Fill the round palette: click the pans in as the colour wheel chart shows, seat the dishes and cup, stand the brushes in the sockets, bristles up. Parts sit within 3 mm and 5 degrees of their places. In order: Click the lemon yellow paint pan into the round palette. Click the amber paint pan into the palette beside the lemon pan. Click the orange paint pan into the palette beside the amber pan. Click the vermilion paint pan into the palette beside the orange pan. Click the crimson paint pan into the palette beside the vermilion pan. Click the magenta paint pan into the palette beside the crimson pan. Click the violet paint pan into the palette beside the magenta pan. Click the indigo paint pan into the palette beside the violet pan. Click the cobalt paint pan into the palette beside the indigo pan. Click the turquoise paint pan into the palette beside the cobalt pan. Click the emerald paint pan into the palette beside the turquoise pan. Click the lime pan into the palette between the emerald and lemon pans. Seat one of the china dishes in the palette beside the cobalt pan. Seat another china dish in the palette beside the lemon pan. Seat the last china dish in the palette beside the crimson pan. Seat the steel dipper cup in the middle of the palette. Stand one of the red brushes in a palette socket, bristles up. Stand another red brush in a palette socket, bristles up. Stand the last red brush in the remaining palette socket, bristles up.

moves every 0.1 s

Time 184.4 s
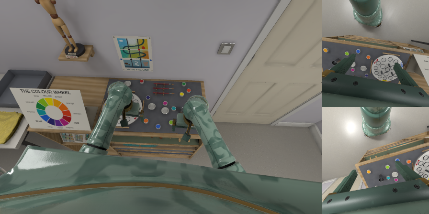C560 R531666310501600500401501512110e556613242 L464666324500600499401500511110e444613255 E507560

R500500500500500500460
R506496501500495501460 L497501498501501501500
R516490502499487502460 L493503495501501502500
R529482503499477503473 L488505490502502503500
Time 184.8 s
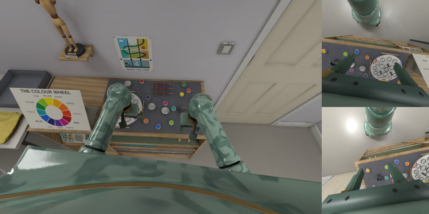C560 R536663311499600499400499498054e559613243 L462667322498600501401498513110e442613254 E507560

R542475504499468503500 L483507487503503505500
R551470504501460503500 L480509484503504505500
R557466504504454502500 L479511480504504505500
R560464503505452499500 L479512477504503504500
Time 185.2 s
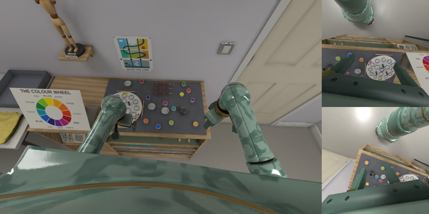C561 R559649313496600501421497439050e576611244 L452671314491599507402490518110e434614245 E507560

R560465500506454496500 L481511476503502502500
R557466499506456494500 L483512476502501500500
R554466497505457491500 L484512476502499499500
R553466496504458488500e539480491 L485513475502496497500
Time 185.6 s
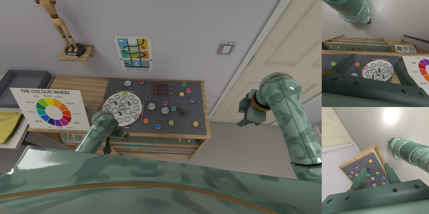C560 R584634312504599509478510403050e599603241 L445676304491599510402489517110e424612233 E507560

R551467494503459485500e533481488 L486514475501494495500
R548467492501461483500e535476488 L487513476500491494500
R543469491498465482500e538469488 L489512478500488492500
R535476491497472484500e530473490 L492510483500489493500
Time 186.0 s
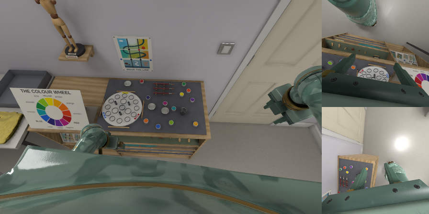C560 R604620309522596516536508407050e615592236 L439682294499600510400499502110e418609223 E507560

R527482493497479487500e518483492 L494507489499491495500
R516489496497487491500 L497504494499494496500
R506495499
R501499500 L499500499
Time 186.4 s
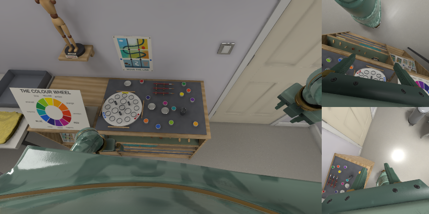C560 R610615307529594517551500414050e620586234 L439684291503600509400504495110e417608220 E507560

hold
hold
R500501500 L500501500
R500504500e506496500 L500504500e498503501
R499507500e512492500 L500507500e498507501
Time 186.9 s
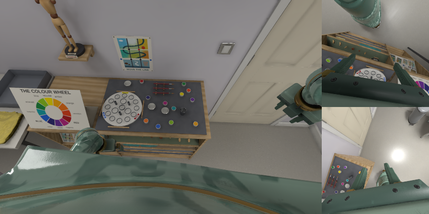C560 R610616307529594517551500414050e621585234 L438684291503600509400503495110e417608220 E507560

R500510500e512495501 L500511500e500511500
R500514500e510500501 L501514500e501515499
R500517499e509504501 L501517500e501518499
R500520499e508507500 L500520500e501520500
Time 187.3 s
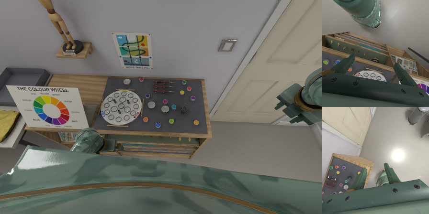C560 R610616307530594517551500414050e626579234 L439684291503600509400504495110e417608220 E507560

R499523500e507510500 L499523500e501520500
R499524500e505512501 L500524500e501520500
R500523500e504512500 L500523500e501520500
R500520500e504513501 L500520499e501520500
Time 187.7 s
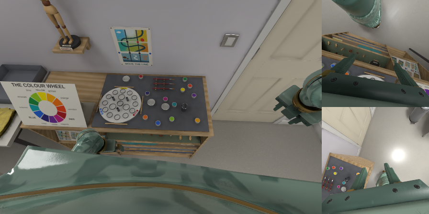C560 R610618307530594517550500414050e628575234 L439686291503600509400504495110e418608221 E507560

R500518500e504513501 L500518499e500520499
R500519500e503514501 L500519500e500520499
R500520500e503515501 L499520500e501520500
R500521500e503515501 L499521500e501520500
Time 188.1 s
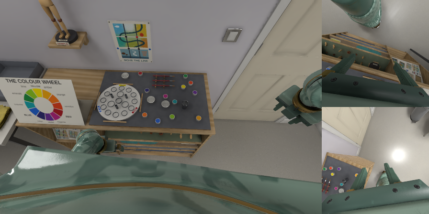C560 R610618307530594517550500414050e629573235 L438686291503600509400504495110e418608220 E507560

R500519500e503515501 L500520500e500520500
R500519500e502516501 L500519500e500520500
R499520499e502516501 L500520500e500520500
R500519500e502515501 L500519500e500519499
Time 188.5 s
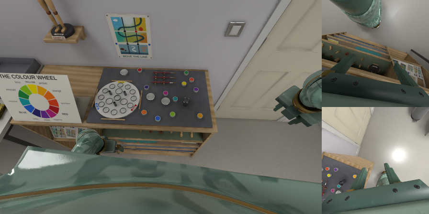C560 R610618306530594517550500414050e630570235 L438686291503600509400504495110e418608220 E507560

R500518500e502515501 L500518500e500519499
R500518500e502516501 L500518499e500520499
R500520500e502517501 L500520499e501520500
R499521500e502517501 L500521500e501520500
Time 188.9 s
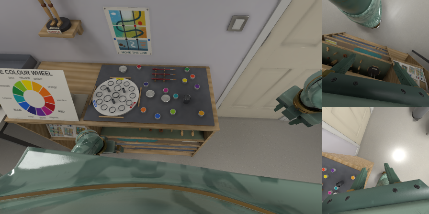C560 R610617306530594517550500414050e631569235 L438686290503600509400504495110e418608219 E507560

R499520500e502516501 L500519500e500520500
R500520499e502516501 L500520500e500520500
R500519499e502516501 L499520500e501520500
R500520500e502517501 L500520500e501520500
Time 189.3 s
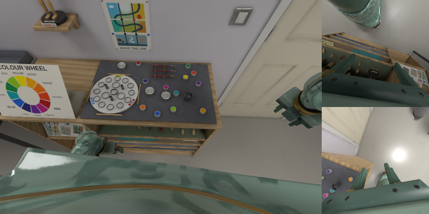C560 R610617305530594517550500414050e632567234 L438686289503600509400503495110e418608218 E507560

R500520500e502517502 L500520500e500520500
R500520500e502517502 L500520500e500520500
R500520500e502517501 L500520500e500520500
R500520500e502517501 L500520499e501520500
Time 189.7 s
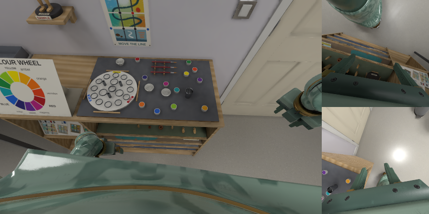C560 R610617304530594517550500414050e633565234 L438685288503600509400503495110e418608217 E507560

R500520500e502516502 L500520499e501520500
R500521500e502517502 L500521500e500520501
R500521500e502517501 L500521500e500520501
R500520500e502516502 L500520500e501520500
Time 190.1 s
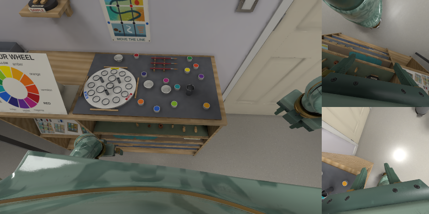C560 R610618303530594517550500414050e633564233 L438686286503600509400503495110e418607216 E507560

R500520499e502516502 L500520500e501520500
R500519499e502517502 L500520500e500520500
R500519500e502516502 L500520500e500520500
R500519500e502515503 L500519500e501519500
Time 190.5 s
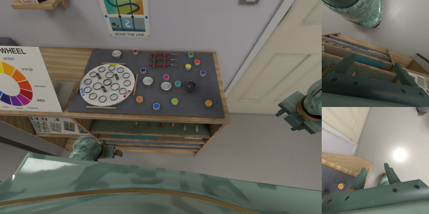C560 R609617301530594517550500414050e634561232 L438685285503600509400503495110e418607214 E507560

R500517500e503514503 L500517500e501519500
R500513500e503512503 L500513500e500517499
R499510500e502508502 L500509500e501512499
R500505499e501503501 L500506500e501506500
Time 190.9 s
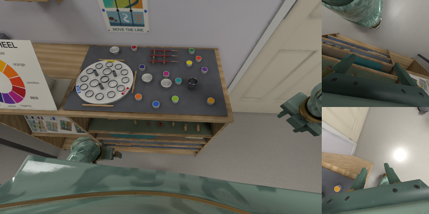C561 R609615299530594517550500414050e635559231 L437683283503600509400504495110e418606211 E507560

R500502499e501501500 L500503500e501503500
Re500500501
hold
hold
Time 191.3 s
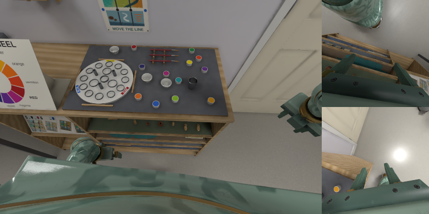C560 R609615298530594517550500414050e635558231 L437683283503600509400504495110e418606211 E507560

hold
Re499505498
Re496514496
Re493522494
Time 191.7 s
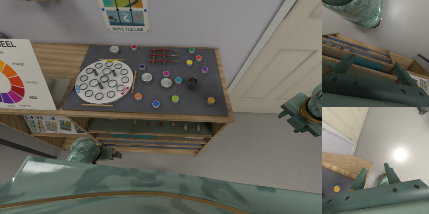C560 R609615298529594517550500414050e635561230 L437683283503600509400504495110e418606211 E507560

R500500500e489529493
Re486532493
Re483535494
R501500500500500499500e479537495
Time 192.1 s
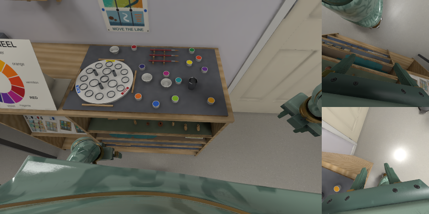C560 R609615298529594517551500414050e629574227 L437683283503600509400504495110e418606212 E507560

Re475538496
Re471538498
Re468537500
R500500500e472530502
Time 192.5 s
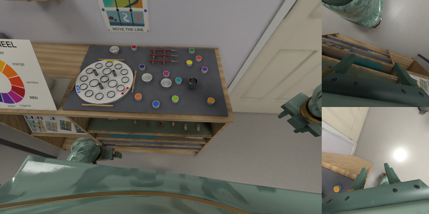C560 R609615298529594517551500414050e616591226 L437684283503600509400504495110e418606212 E507560

R500500500e485515502
hold
hold
hold
B501501503
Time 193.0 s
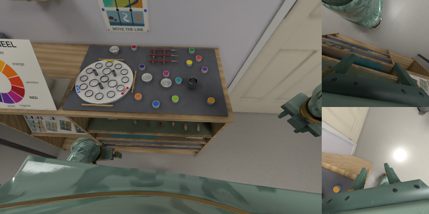C560 R609615298530594517551500414050e612595226 L437683283503600509400503495110e418606212 E507560

B505505512
B509510525
B513515536
B517519547
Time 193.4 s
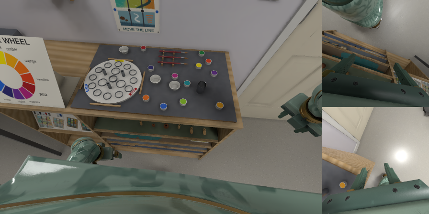C560 R609615298529594518551500414050e612595226 L437683283503600509400503495110e418606212 E507560

B520523556
B522526563
B524528569
B526531573
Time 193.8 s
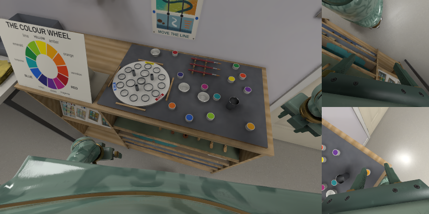C560 R609615298530594517551500414050e612595226 L437683283503600509400503495110e418606212 E507560

B527532575
B526531575
B525530572
B524528567
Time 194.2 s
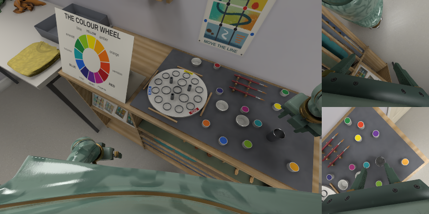C561 R609615298530594517551500414050e613594226 L437683283503600509400504495110e418606211 E507560

B521525560
B519522553
B516517543
B512513532
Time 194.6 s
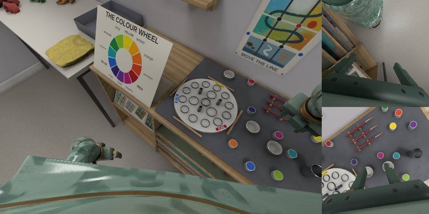C561 R609615298530594517551500414050e613594226 L438684282503600509400504495110e419606211 E507560

B507508520
B503504509
hold
hold
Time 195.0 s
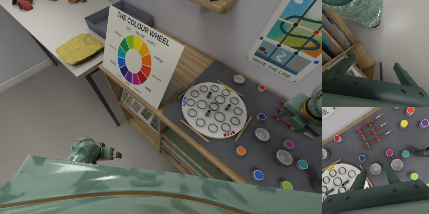C560 R609615298530594517551500414050e613594226 L437683283503600509400504495110e418606212 E507560

hold
hold
hold
hold
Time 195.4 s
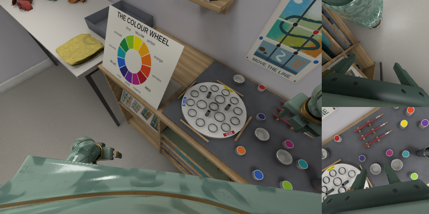C560 R609615298530594517551500414050e613595226 L437683283503600509400504495110e418606212 E507560

E492499
E468496
E435491
E406487
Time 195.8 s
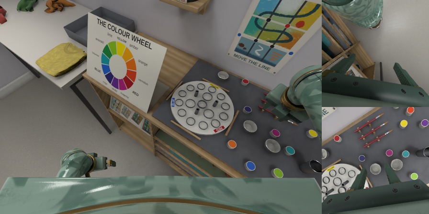C559 R596616315526594522565500424050e612595245 L430684271501600509402504478110e423607198 E497559

E391485
E395486
E418489
E451494
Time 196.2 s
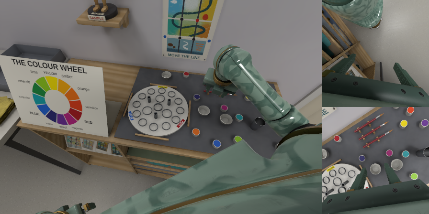C556 R552617347515594531590500457050e596596289 L419685237497600509420504440110e443608168 E473555

hold
hold
hold
hold
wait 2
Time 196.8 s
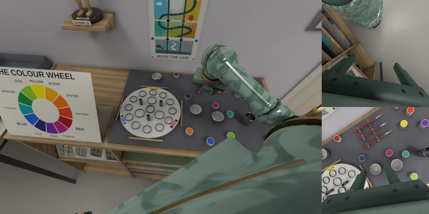C556 R547617349513594532592500462050e593596293 L419685233497600509423503436110e447608165 E470555

R512500505499502500500e511491501
R525501511498504501500e523481501
R537503516497506502500e525481497
R544504520497507502500e517490492
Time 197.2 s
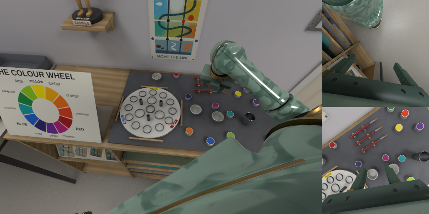C556 R557618354514595528590500457050e600590293 L419685233497600509423504436110e446608165 E470555

R547505522497507502500e508498491
R548506521497508502500e503500494
R548509521497508501500e501501497
R548511521497508501500e498501501
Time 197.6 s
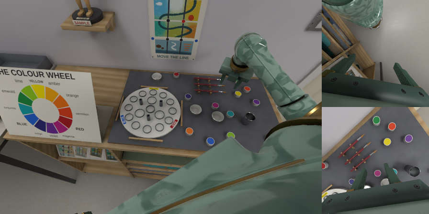C556 R578621363513597522584500446050e603590290 L419685233497600509423504436110e447608165 E470555

R546514521497508502500e497500505
R544519520497508502500e496500508
R536527516497507502500e493502508
R526533511498506501500
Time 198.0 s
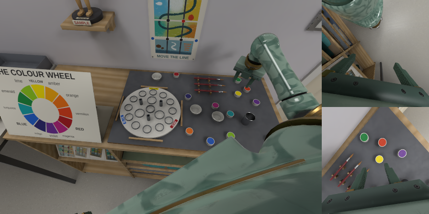C556 R597630372511598514578500437050e601590293 L419685233497600509423504436110e446608165 E470555

R513530506499504500500
R504522502
R499513500
R498508499
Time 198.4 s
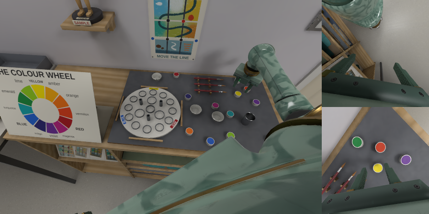C556 R600640374511599513575500434050e599591294 L419685233497600509423503436110e447608165 E470555

hold
hold
hold
hold
R500500500
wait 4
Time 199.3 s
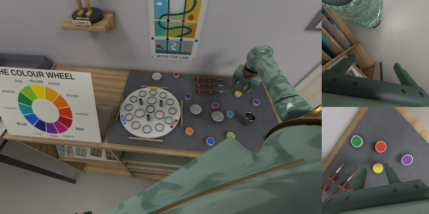C556 R600641374512598513575500434050e598592294 L419685233497600509423503436110e447608165 E470555

R501502496
R501505493500500501500
R501508495
R500510498
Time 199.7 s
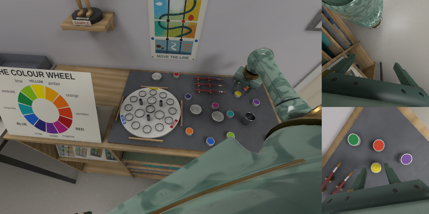C556 R601643372511599513575500434050e599592292 L419685233497600509423504436110e446608165 E470555

R500509500
R500507500
R500505499
R500504499
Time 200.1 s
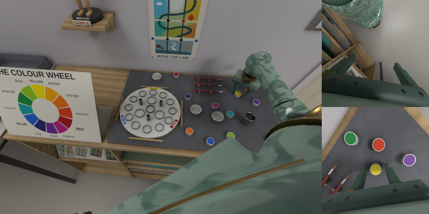C556 R601647372511599513575500434050e598593292 L419685233497600509423503436110e447608165 E470555

hold
hold
R500499500501500500460
R500499500501500500460
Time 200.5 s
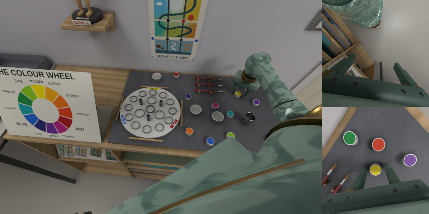C556 R601647372511598514575501434050e598593291 L419685233497600509423503436110e447608165 E470555

R500500500500500500460
R500500500500500500490
R500500500500500500490
R500500500500500500490
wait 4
R498489500500498500500
